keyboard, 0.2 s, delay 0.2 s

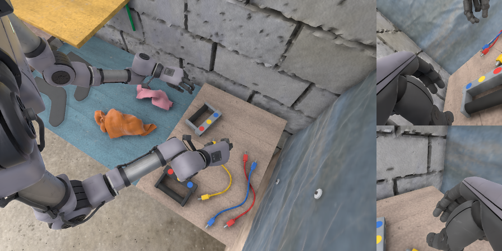R 100 756 265, 8 85 52, 98 -15 9, 27, tips 15 26 124, 22 68 125, 5 68 125, -11 40 66, -27 38 59. L -22 786 528, 55 83 -6, -76 53 37, 40, tips 15 -19 124, 23 -75 125, 5 -74 125, -11 -40 66, -27 -38 59. Base. Camera 917, -1 91 41, 100 2 0

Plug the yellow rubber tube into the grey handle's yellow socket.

R> d1 f6 w3 k2 e2 L> d14 r6 s18 i2 e7 j4 x1
